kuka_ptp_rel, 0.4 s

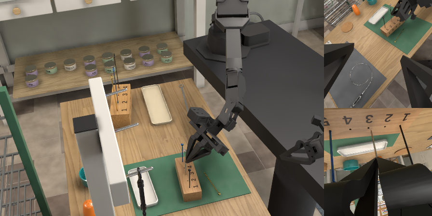R joints 64 49 75 -65 46 102, 440 13 101, 77 9 -64, -10 99 2, 1. L joints 40 -34 145 9 19 138, 297 260 283, 56 -53 -64, -83 -40 -40, 66. Camera 773 759 932, -26 -74 -62, -93 37 -5

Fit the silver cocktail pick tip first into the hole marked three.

R: PTP_REL {A1 0.00, A2 -0.02, A3 0.29, A4 0.00, A5 0.00, A6 0.01}
R: GRIP(0.0)
